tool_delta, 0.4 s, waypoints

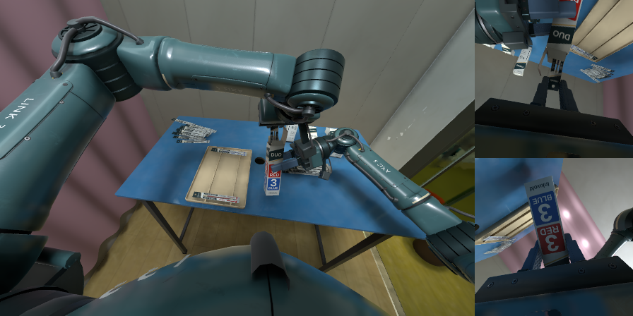R 110 350 332, -94 32 -15, 2 -37 -93, 42. L 100 224 362, 0 72 70, -100 4 -4, 22. Base. Camera 472, 0 70 72, 100 0 0

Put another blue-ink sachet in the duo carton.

R500500500500500500499 L529496517498502504499 B500500500
